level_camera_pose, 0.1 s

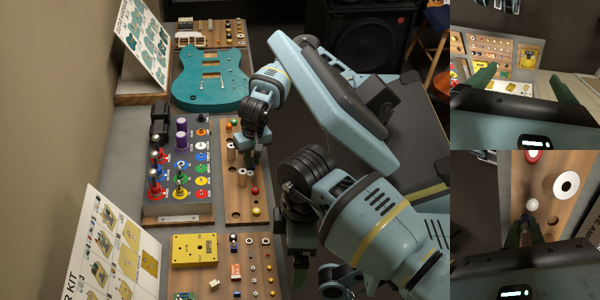R 65 1053 1104, 0 100 0, -93 0 -38, 19. L 112 721 511, 0 100 0, -5 0 -100, 110. Base. Camera 1081, -1 67 74, 100 2 0
R516763526500600500407500462019 L528680378500600500495500400110 B500500500

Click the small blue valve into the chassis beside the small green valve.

R516761526500600500407500462010
